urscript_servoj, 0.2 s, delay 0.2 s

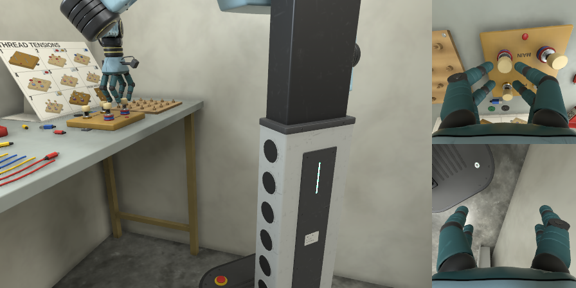R joints -11 5 -11 25 -53 -1 89, 134 -260 528, 22 -1 -98, 88 -42 20, 112, tips 19 -66 131, 19 66 131, -19 66 131, -19 -66 131. L joints -4 53 -6 108 52 -91 -31, 383 381 917, 0 0 -100, -66 75 0, 33, tips 18 24 131, 19 -25 131, -19 -23 131, -19 23 131. Torso joints 830. Base. Camera -653 503 1076, 86 -40 -31, -42 -91 -1
servoj([-0.1989, 0.0825, -0.1884, 0.4361, -0.9200, -0.0173, 1.5617]) # right
rq_move(0) # right
set_thumb([0.019, -0.066, 0.131]) # right
set_index([0.019, 0.066, 0.131]) # right
set_middle([-0.019, 0.066, 0.131]) # right
set_ring([-0.019, -0.066, 0.131]) # right
servoj([-0.0785, 0.9272, -0.1125, 1.8789, 0.9026, -1.5883, -0.5386]) # left
rq_move(180) # left
set_thumb([0.018, 0.024, 0.131]) # left
set_index([0.019, -0.025, 0.131]) # left
set_middle([-0.019, -0.023, 0.131]) # left
set_ring([-0.019, 0.023, 0.131]) # left
set_torso([0.830])
set_base([0.000, 0.000, 0.0000])

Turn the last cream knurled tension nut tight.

servoj([-0.1985, 0.0812, -0.1831, 0.4347, -0.9236, -0.0164, 1.5599]) # right
servoj([-0.1826, 0.7364, 0.0874, 1.9328, 0.7477, -1.7108, 0.3499]) # left
set_thumb([0.018, 0.025, 0.131]) # left
set_middle([-0.019, -0.025, 0.131]) # left
set_ring([-0.019, 0.025, 0.131]) # left
set_base([0.000, 0.000, 0.0001])
